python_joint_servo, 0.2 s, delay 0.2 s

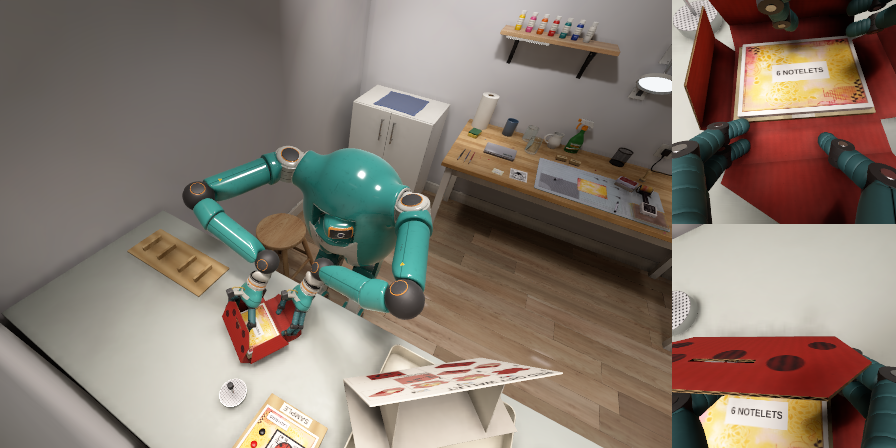R joints 101 49 -92 116 -132 83 33, 523 -113 40, 54 -16 -83, -41 -91 -9, 59, tips 0 -39 137, 12 37 138, -12 37 138. L joints 105 44 -103 128 -147 65 1, 435 0 20, 52 -29 -80, -58 -81 -8, 69, tips 0 44 144, 12 -43 145, -12 -42 145. Torso joints 432. Base. Camera 857 366 981, -66 -32 -68, -50 86 7
right.servo_j([1.762, 0.854, -1.601, 2.017, -2.295, 1.453, 0.577])
right.gripper.move(0.059)
right.move_thumb(0.000, -0.039, 0.137)
right.move_index(0.012, 0.037, 0.138)
right.move_middle(-0.012, 0.037, 0.138)
left.servo_j([1.838, 0.765, -1.797, 2.231, -2.573, 1.131, 0.015])
left.gripper.move(0.069)
left.move_thumb(0.000, 0.044, 0.144)
left.move_index(0.012, -0.043, 0.145)
left.move_middle(-0.012, -0.042, 0.145)
torso.move(0.432)
base.move(0.000, 0.000, 0.000)

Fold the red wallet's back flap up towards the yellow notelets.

right.servo_j([1.796, 0.760, -1.631, 1.836, -2.202, 1.467, 0.389])
right.gripper.move(0.060)
right.move_index(0.012, 0.038, 0.138)
left.servo_j([1.828, 0.750, -1.809, 2.211, -2.574, 1.131, 0.010])
left.gripper.move(0.078)
left.move_thumb(0.000, 0.050, 0.145)
left.move_middle(-0.012, -0.045, 0.146)
